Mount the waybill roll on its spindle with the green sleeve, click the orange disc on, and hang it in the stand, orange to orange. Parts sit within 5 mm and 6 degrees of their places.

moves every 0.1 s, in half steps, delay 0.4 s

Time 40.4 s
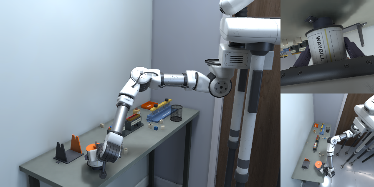C517 R452662541464550579409500459081e501578560

R497442503493502501500
R493442506482508501500
R488452508473514502500
R486464507468518504500
R485472509465518505500
R485474509463518504500
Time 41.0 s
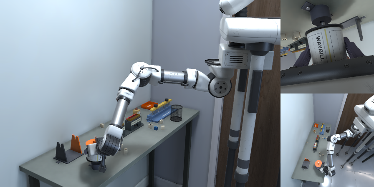C517 R451654542465553577408498460081e501573563

R485472509464518502500
R485472509464518502500
R483476508464516502500
R483476508463516504500
R480478511463518504500
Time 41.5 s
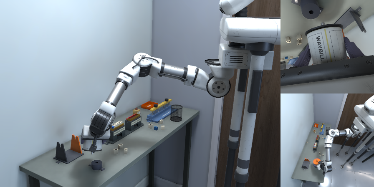C517 R447646544474574563404486477081e502565576

R477484514464518502500
R471490518464518502500
R467496521463516504500
R464498522463516504500
R464498522464518502500
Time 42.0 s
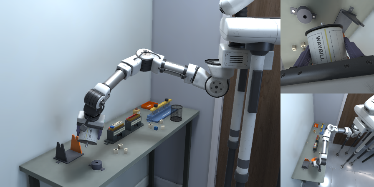C517 R443640546481590539402479499081e506562591

R463498521464518502500
R462498523465518505500
R462498523465518505500
R463498521463516504500
R462498523463516504500
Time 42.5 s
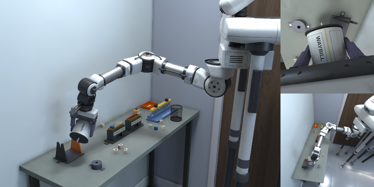C517 R434640552482598511404480522081e509567605

R462496523464518502500
R462496523464518502500
R462494523463518504500
R467502521468516504500
R474514515477510503500
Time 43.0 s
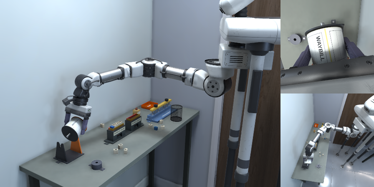C517 R424640558478596482410488542081e513576615

R485518509486506503500
R494510504
hold
R501496498500500500500
hold
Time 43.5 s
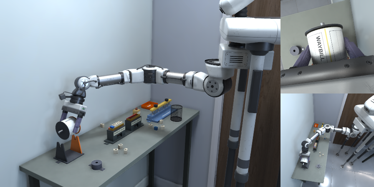C517 R415642563473587460416499555081e515586619

hold
R500514496
R498530490
R496544489
R494544493
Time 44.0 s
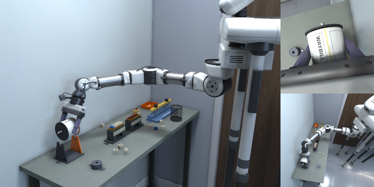C517 R415643563472587459417499556081e515588620

R497544497
R501540498
R502534501
R500528500
R500520500
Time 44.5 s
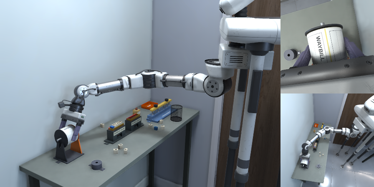C517 R414652561472587459417499556081e514592618

R502516501
hold
hold
R500502500
hold
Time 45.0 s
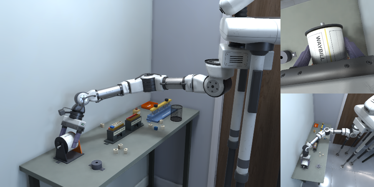C517 R414660560472587459417499556081e514597616

R500498500
hold
hold
hold
R500500500500500500525
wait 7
R500498500
R503478503
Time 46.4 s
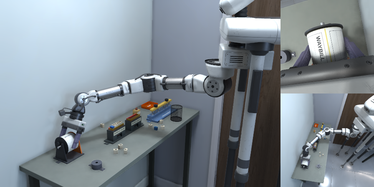C517 R414661561472587459417499556081e514597616

R506448507
R508416512
R510396513
R510402513
R509422510
